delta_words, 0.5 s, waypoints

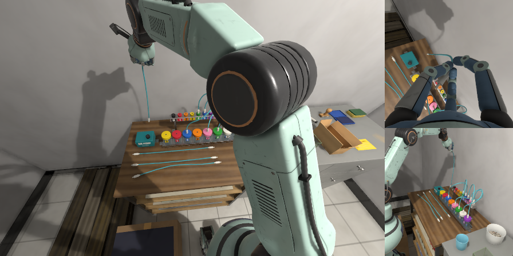R -221 251 579, -42 71 57, 72 -13 68, 9, tips 0 2 146, 16 9 146, -8 15 146. Base. Head -6 50. Camera 1552, 0 77 64, 100 0 0

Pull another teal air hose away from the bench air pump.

R right 2 up 66 near 22 tipaway 3 ccw 7 tipleft 1 close 4t500508496i500500500m505486495 B500500500
